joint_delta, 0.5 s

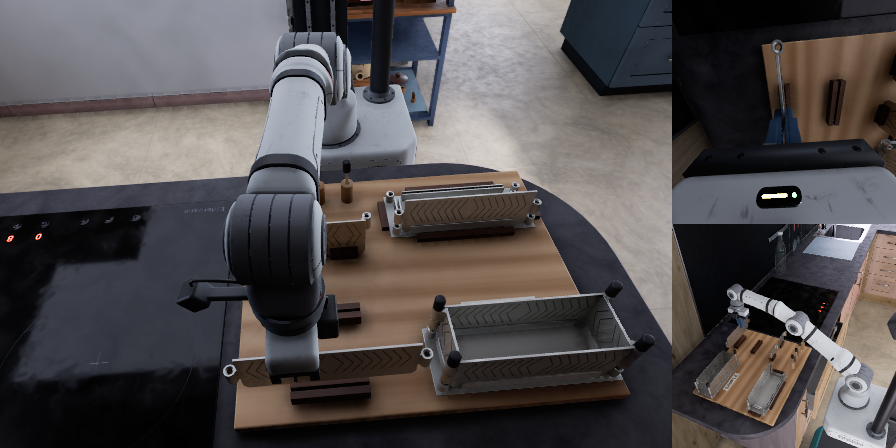R joints 6 54 32 0 94 -96, 769 -74 133, 0 0 -100, -100 0 0, 3. Torso joints 555. Base. Camera 990 -39 626, -65 3 -76, 8 100 -2

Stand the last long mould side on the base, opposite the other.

R467354666500481533497 B500500500
